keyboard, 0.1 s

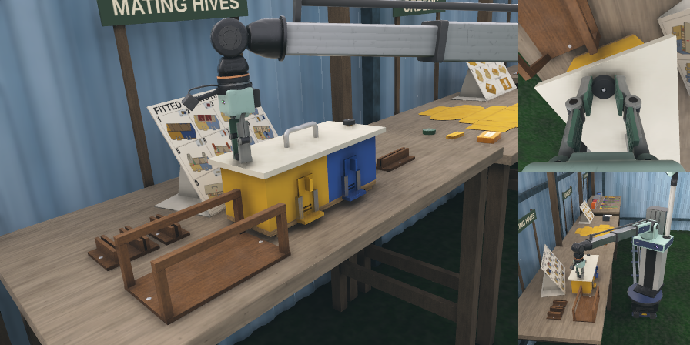R -58 234 849, 0 100 0, -39 0 92, 26. Camera 408, -3 31 95, 100 10 0

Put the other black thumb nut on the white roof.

> r1 q6 z10
